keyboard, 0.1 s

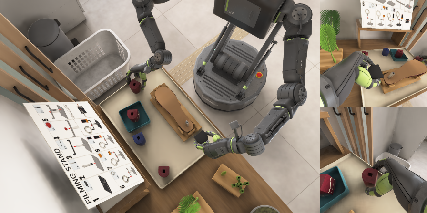R -253 1224 529, -27 82 -51, -88 2 48, 62, tips 15 8 125, 24 85 126, 6 85 126, -10 40 66, -21 39 60. L 53 1113 229, -43 71 56, 79 0 61, 29, tips 14 -17 125, 15 -76 125, 6 -45 63, -10 -43 56, -22 -42 51. Camera 1267, -10 94 32, 99 11 0

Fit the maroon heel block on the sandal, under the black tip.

R> x9 thumb 0 2 0 middle 0 -1 0 L> x15
